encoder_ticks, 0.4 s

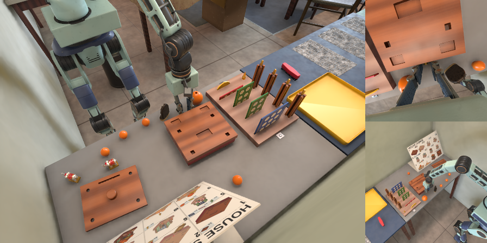R joints -21 55 -1 88 -2 32 27, 572 195 12, 9 0 -100, -7 -100 0, 25. Torso joints 382. Base. Camera 992 -59 629, -51 29 -81, 54 84 -4
1804,2676,2037,3050,2021,2411,2354,25,382,0,0,2048

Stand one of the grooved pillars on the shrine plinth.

1799,2623,2036,3087,2021,2427,2357,25,382,0,0,2048
